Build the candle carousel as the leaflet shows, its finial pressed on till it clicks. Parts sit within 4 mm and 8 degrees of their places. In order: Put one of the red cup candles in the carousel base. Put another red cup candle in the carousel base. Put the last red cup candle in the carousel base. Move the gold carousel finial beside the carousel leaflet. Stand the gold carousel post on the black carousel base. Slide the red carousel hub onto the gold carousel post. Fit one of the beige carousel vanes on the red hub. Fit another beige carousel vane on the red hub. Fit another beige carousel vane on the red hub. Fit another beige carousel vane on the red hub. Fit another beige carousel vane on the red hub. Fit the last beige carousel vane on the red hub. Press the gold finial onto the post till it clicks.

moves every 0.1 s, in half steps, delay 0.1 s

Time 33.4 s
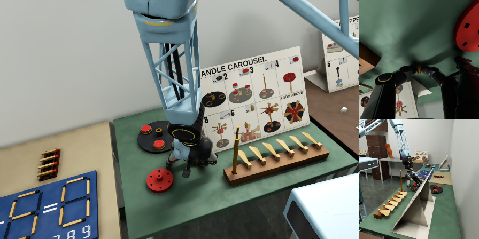C540 R502655382506594533405495530009t500483675i530594677m500515677r470596676e504483315

Rt500510496m500483493
R500498502t500499500m500499500
Rm500501500
hold
Rt500500499m500500499
Rt500499500m500500499
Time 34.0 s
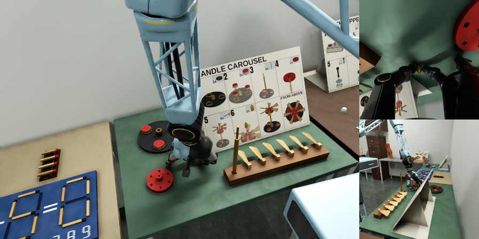C540 R502655382506594533405495530013t500481675i530594677m500518678r470596676e504483315

Rt500496500m500503500
R502492500t500496500m500503500
R502482500t500497500
R500468500i500514493m500502500r500513493
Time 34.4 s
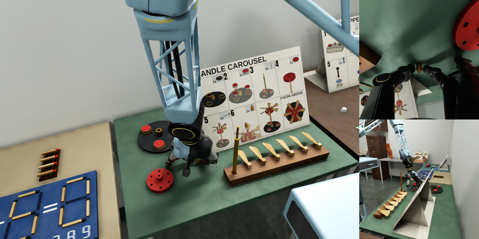C540 R502653382506594533405495530019t500477675i530594677m500520677r470596676e506482315

R502454500i500519490m500502500r500517490
R510446505496500502500t500499501i500518489r500522486
R519444509490500505500i500513491r500516489
R525446516484498505500t500499501i500509493r500512491e594436570
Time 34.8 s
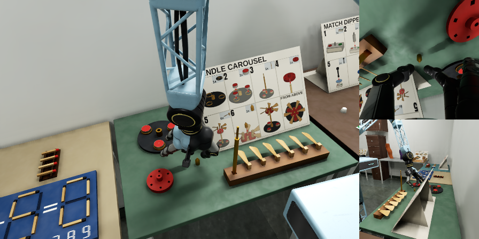C540 R504643383504595530405494530022t500476676i530614666m500522678r470617663e517471318

R527448516482498505500t500499500i500510491r500507494e596442570
R531456510484500505500i500508493r500504496e594450566
R536460508484500507500e590458560
R538464508482500507500e589464552
